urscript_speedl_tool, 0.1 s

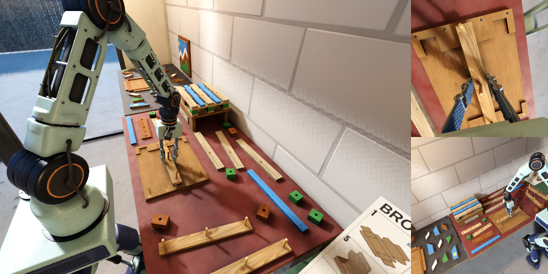R -167 586 652, -10 99 -7, -92 -12 -38, 35. Base. Camera 630, -1 59 81, 100 1 0

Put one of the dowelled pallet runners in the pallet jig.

speedl(in_tool([-0.009, -0.002, 0.017, 0.00, 0.00, 0.00]), a=5)
rq_move(255)
set_base([0.000, 0.000, 0.00])
